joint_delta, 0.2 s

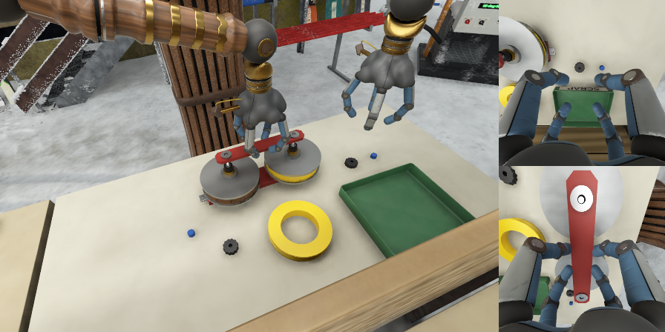R joints 24 96 -110 117 85 -69 -41, 531 3 152, 0 0 -100, -70 71 0, 51, tips 0 -37 177, 34 3 176, 4 34 176, -34 -4 176. L joints 64 85 -96 117 83 -87 9, 594 313 199, 0 0 -100, -70 71 0, 72, tips 0 46 179, 46 0 179, 0 -46 179, -46 0 179. Torso joints 429. Base. Camera 1025 -192 627, -66 21 -73, 36 93 -6

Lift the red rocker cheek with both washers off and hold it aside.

R501520513507524497499485t501518491i479482488m487480490r520514490 L500503504501504498500499t500500500i500500500m500500500r500500500 T495 B500500500
